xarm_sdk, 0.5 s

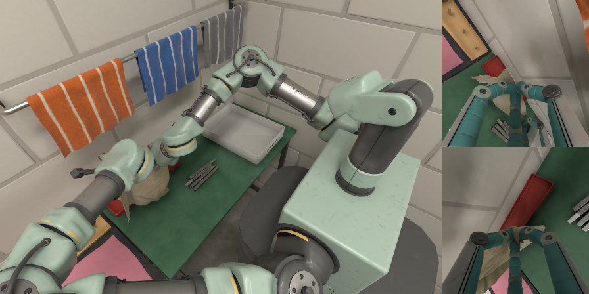R 574 88 1012, 64 0 -77, -77 0 -64, 1, tips 0 -8 143, 8 4 143, -8 4 143. L 572 237 1094, 72 0 -69, 69 0 72, 0, tips 0 9 143, 5 -3 142, -5 -3 141. Base. Camera 49 362 1625, 45 -53 -72, -78 -62 -3
right.set_servo_cartesian([574.2, 88.2, 1012.0, -140.1, 0.0, -89.7])
right.set_gripper_position(8)
right.move_thumb(0.0, -8.3, 143.0)
right.move_index(7.7, 3.8, 142.8)
right.move_middle(-8.1, 3.9, 142.9)
left.set_servo_cartesian([572.5, 237.0, 1093.6, 134.0, -0.2, 89.9])
left.set_gripper_position(0)
left.move_thumb(0.0, 9.0, 143.5)
left.move_index(5.2, -3.0, 141.7)
left.move_middle(-5.1, -3.0, 141.4)
base.move(0.0, 0.0, 0.0)

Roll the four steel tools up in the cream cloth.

right.set_servo_cartesian([553.2, 80.9, 1010.7, -142.1, -0.2, -89.8])
right.set_gripper_position(162)
right.move_thumb(0.0, 14.1, 127.0)
right.move_index(-21.5, -12.5, 116.4)
right.move_middle(21.5, -12.2, 116.4)
left.set_servo_cartesian([551.8, 236.4, 1070.9, 137.8, 0.3, 90.0])
left.set_gripper_position(159)
left.move_thumb(0.0, -14.4, 127.0)
left.move_index(-21.8, 12.3, 116.8)
left.move_middle(21.2, 12.3, 116.7)
